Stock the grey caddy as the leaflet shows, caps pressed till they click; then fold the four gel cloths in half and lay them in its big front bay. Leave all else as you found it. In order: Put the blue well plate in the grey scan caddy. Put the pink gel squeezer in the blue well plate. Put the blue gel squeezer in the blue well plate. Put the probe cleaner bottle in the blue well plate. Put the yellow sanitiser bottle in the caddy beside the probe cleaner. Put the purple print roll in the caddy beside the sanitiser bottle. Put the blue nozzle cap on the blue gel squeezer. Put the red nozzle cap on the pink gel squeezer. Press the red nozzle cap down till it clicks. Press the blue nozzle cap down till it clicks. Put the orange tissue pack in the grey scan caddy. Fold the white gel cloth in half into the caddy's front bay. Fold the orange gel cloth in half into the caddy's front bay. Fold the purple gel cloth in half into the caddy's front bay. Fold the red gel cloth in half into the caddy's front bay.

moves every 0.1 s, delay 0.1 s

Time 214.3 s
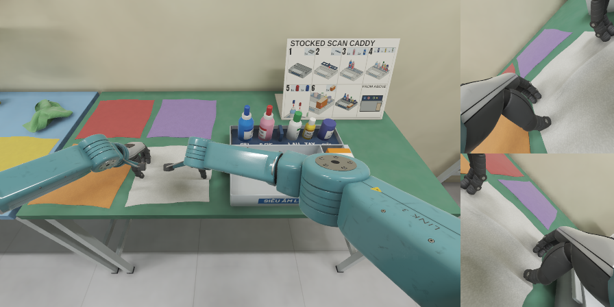C548 R477641357500600500501500600041t515519624i521576625m504575625e538573296 L427641359500600501499501400043t515482624i522424625m505425625e386573276 E500549

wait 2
Rt501497500 L499505498t499505499m499499500
hold
Lt499505500
Rm500500499
Rt501497500 Lt500504501m500500501
Rm500501500 Li499501501
Lt500504501
Rt500496500 Lt500503501
hold
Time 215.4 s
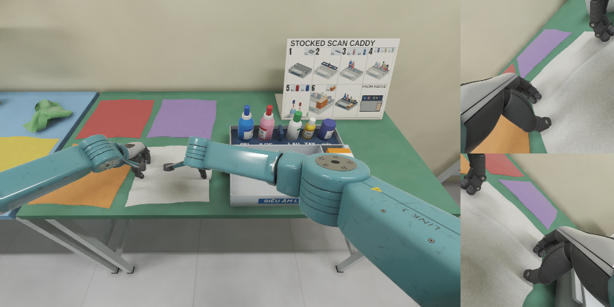C549 R477641357500600500501500600042t515519624i521576626m504575625e538573296 L427641359500600501499501400044t515483624i521425626m504425625e386573276 E500549

Li500500499
Lm500499500
Lt500503500
Ri500499500
hold
Lt500502500
Rm501501501
Rt501496501
R500504500 L498504499t501502501
hold
R500503499
Rt500497500m500502500 L499505499
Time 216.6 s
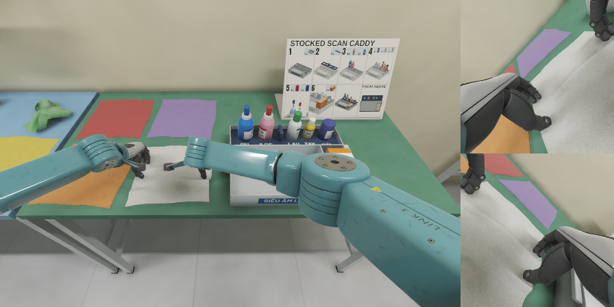C548 R477641358500600500501500600042t516517625i521575626m505575625e537573296 L426641359500600501499501400043t515482625i521425625m504424625e386573276 E500549

Ri500501500
hold
Rm499502500 L499504499t500502500
Lm500501500
R500504500
hold
R500503499m500501501 Lt500501500
hold
Rt499498501 L499505499
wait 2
L499504499t499501500
